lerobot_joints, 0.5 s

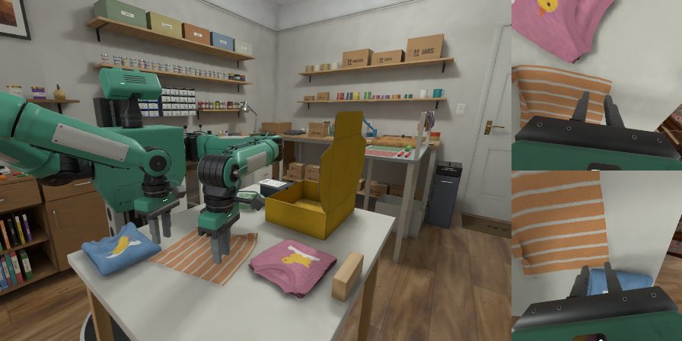R joints 124 28 -120 123 -70 65 60, 446 -89 67, 1 0 -100, 38 -92 1, 28. L joints 95 13 -91 81 95 -91 -90, 622 -19 62, -1 0 -100, 38 -93 0, 28. Torso joints 473. Base. Camera 1047 -322 401, -69 68 -25, 70 71 0
{"right_j1.pos": 124.1, "right_j2.pos": 27.6, "right_j3.pos": -119.8, "right_j4.pos": 122.7, "right_j5.pos": -70.5, "right_j6.pos": 64.8, "right_j7.pos": 60.4, "right_grip.pos": 25, "left_j1.pos": 94.5, "left_j2.pos": 12.6, "left_j3.pos": -90.5, "left_j4.pos": 80.7, "left_j5.pos": 94.7, "left_j6.pos": -91.3, "left_j7.pos": -89.6, "left_grip.pos": 25, "t1.pos": 473.0, "forward.pos": 0.0, "left.pos": 0.0, "turn_left.pos": 0.0}

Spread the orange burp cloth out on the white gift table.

{"right_j1.pos": 123.2, "right_j2.pos": 30.7, "right_j3.pos": -122.3, "right_j4.pos": 124.1, "right_j5.pos": -73.5, "right_j6.pos": 64.2, "right_j7.pos": 59.9, "right_grip.pos": 25, "left_j1.pos": 93.4, "left_j2.pos": 9.1, "left_j3.pos": -91.9, "left_j4.pos": 76.6, "left_j5.pos": 93.8, "left_j6.pos": -89.3, "left_j7.pos": -91.3, "left_grip.pos": 25, "t1.pos": 472.8, "forward.pos": -0.1, "left.pos": 0.0, "turn_left.pos": 0.0}
